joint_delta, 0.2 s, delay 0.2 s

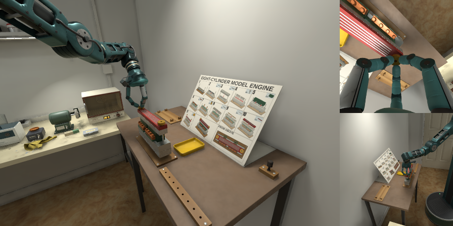R joints -6 51 39 -35 -110 -63, 592 -10 177, 1 -1 -100, 47 88 0, 13, tips 0 -14 150, 13 8 150, -13 8 150. Torso joints 820. Base. Camera 18 -417 395, 85 38 -37, 39 -92 -7

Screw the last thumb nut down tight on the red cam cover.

R501501498499501500487t500516491i478487485m524486484
